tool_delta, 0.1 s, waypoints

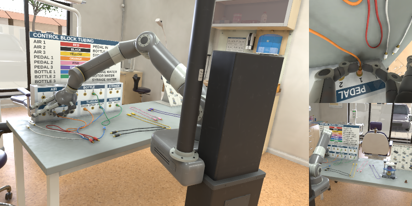R -501 402 1151, -48 87 13, -66 -26 -71, 7, tips 0 -16 158, 30 125 156, 0 13 161, -30 125 157. Base. Camera 1283, 2 24 97, 100 -10 0

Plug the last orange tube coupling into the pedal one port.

R500500499500500500493t500501500i500501499m500494500r500501499 B499500500
